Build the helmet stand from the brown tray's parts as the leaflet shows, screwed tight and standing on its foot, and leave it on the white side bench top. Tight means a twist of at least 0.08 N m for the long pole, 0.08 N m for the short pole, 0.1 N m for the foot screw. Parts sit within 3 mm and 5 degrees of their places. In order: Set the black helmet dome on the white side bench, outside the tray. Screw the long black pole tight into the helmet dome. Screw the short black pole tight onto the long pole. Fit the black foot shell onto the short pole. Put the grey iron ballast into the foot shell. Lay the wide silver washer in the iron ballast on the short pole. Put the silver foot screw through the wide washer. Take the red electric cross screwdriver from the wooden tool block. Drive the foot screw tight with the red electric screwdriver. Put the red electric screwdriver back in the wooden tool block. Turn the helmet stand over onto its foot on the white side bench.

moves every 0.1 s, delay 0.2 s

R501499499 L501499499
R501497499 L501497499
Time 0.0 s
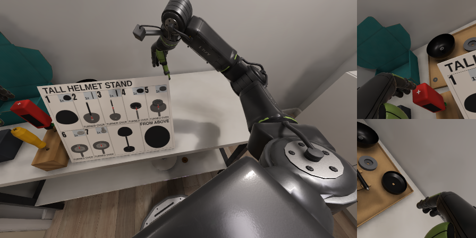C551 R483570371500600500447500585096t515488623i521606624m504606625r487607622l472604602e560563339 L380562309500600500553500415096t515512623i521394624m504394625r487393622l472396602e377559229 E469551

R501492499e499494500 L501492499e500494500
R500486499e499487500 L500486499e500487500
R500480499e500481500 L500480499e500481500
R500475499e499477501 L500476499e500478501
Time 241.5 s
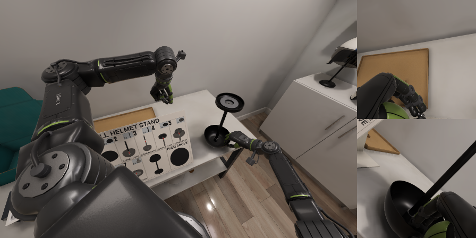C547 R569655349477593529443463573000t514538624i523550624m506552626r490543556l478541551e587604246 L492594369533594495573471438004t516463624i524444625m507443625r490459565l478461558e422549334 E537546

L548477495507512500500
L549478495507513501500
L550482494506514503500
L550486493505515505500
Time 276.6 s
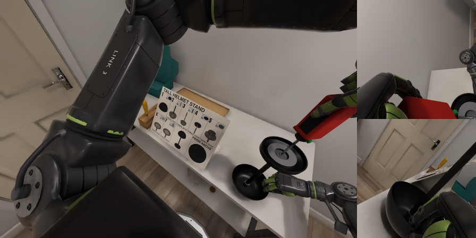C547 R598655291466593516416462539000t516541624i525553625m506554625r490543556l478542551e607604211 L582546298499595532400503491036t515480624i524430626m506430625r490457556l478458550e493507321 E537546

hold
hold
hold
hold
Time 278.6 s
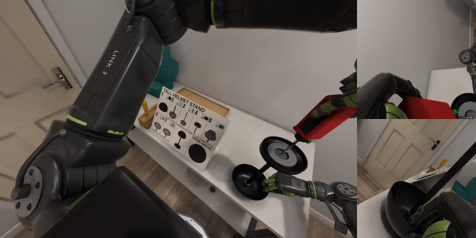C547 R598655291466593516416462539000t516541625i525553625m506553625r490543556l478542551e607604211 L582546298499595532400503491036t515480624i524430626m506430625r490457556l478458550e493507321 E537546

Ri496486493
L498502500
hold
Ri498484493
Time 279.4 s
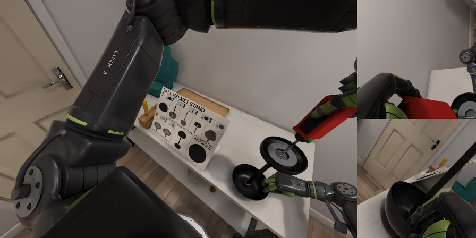C547 R598655291466593516416462539000t517540625i528552625m506553624r490543556l478542551e607604211 L582546298499595532400503491036t516480624i524429626m506430625r490457556l478458550e493507321 E537546

Ri496486493m500486492
Rm503488493
hold
Ri495486494m498486491 L498502499
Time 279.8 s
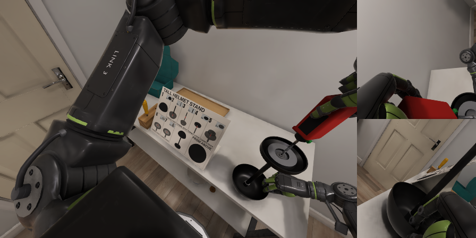C547 R598655291466593516416463539000t516540625i525553625m506553625r490543556l478542551e607604211 L582546299499595532401502490036t517480624i524429626m506430625r490457556l478458550e493507321 E537546

Lt499467489e499499500
hold
Ri496485493m498486492
hold
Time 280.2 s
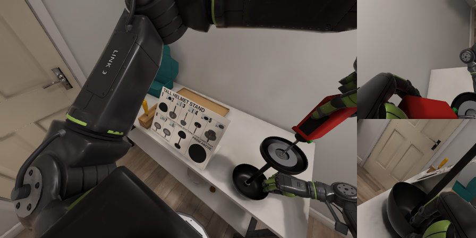C547 R598655291466593515416463539000t516540625i523553625m507553624r490543556l478542551e607604211 L582546299499595532401502490036t519480624i523428626m506430625r490457556l478458550e493507321 E537546

Rt497529486i498484492 Lt495468490i499521495
Ri499483492m496486492
Lt492469490i499522494
hold
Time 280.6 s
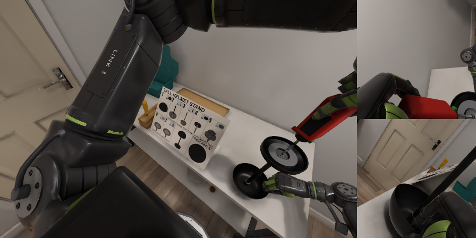C547 R598655291466593515416463539000t516540625i520552625m509552624r490543556l478542551e607604211 L582546299499595532401502489035t521479624i523427626m505430625r490457556l478458550e493506321 E537546

Rt493530485i496488494m499489493 Lt490469490
hold
Rm499491495 Lt488469490i500522494
Rt491529485i496483492m499492496
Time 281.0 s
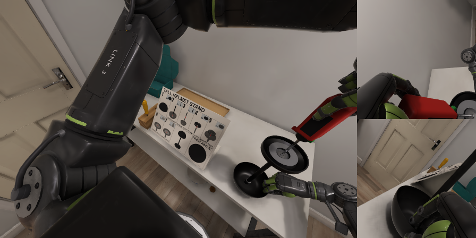C547 R598655291466593515416463539000t519540625i525554626m506550623r490543556l478542551e607604211 L582546299499595532401503488035t522479624i523427626m505431625r490457556l478458550e493506321 E537546

hold
Rt489529485i495484493m500495497 Lt486468489m500514494
Rt485530485i493487495m501498499
L498504499
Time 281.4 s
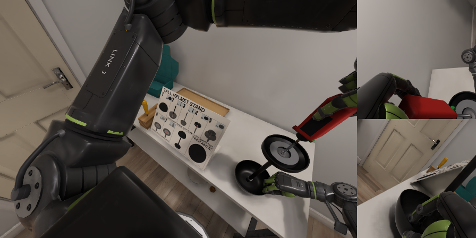C547 R598655291466593516416463540000t524540625i529555626m505546621r490543556l478542551e607604211 L582546299499595532401503488035t522479624i524427626m505431625r490457556l478458550e493506320 E537546

Ri493482493 Lt485468489i499521494
Rt485527485i493480491
hold
hold
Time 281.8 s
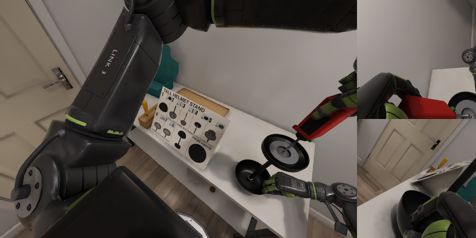C547 R598655291466593516416463539000t522542624i527557627m506548622r490543556l478542551e607604211 L582546299500595533401503489036t519480624i524428626m505431625r490457556l478458550e493506321 E537546

Rt486529485i493483493 Lt488467489i500519495m501514495
hold
Rt486528485i494480491m499497499 Li499517496
Ri496477489m499494497
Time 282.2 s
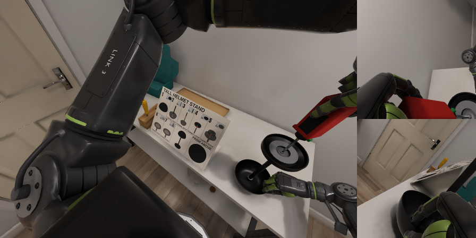C547 R598655291466593515416463539000t520542624i524557626m506549623r490543556l478542551e607604211 L582546299500595533401504489036t516481624i525429626m505431625r490457556l478458550e493506321 E537546

hold
Ri495482492m500496498
hold
hold
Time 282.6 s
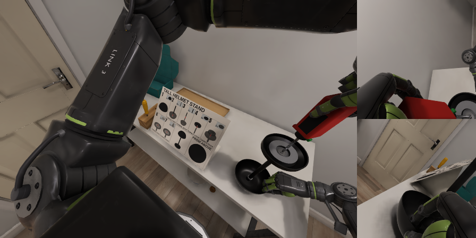C547 R598655291466593516416462540000t520542624i526556626m506549623r490543556l478542551e607604211 L582546299500594533401504489036t515481625i524429626m506431625r490457556l478458550e493506320 E537546

L498504499
Ri494483493m500498499
hold
hold
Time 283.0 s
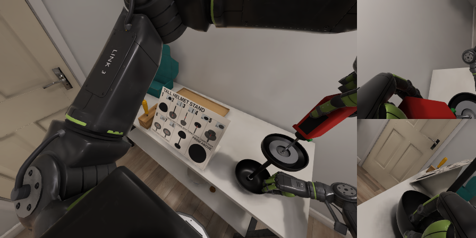C547 R598655291466593516416462540000t522542624i527557626m506549623r490543556l478542551e607604211 L582546299500595533401504488036t516481625i524429626m506431625r490457556l478458550e493506321 E537546

hold
Rt486529484i494482492m500498499
hold
hold
Ri494480491m500499500
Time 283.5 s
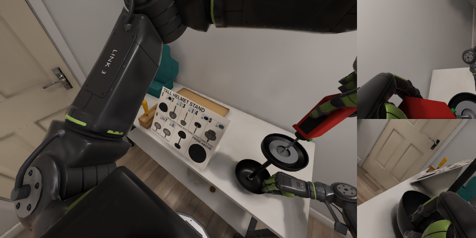C547 R598655291466593516416462540000t521542624i526557626m506549623r490543556l478542551e607604211 L582546299500594533401504489036t515481625i524429626m506431625r490457556l478458550e493506321 E537546

hold
Ri494481492
hold
hold
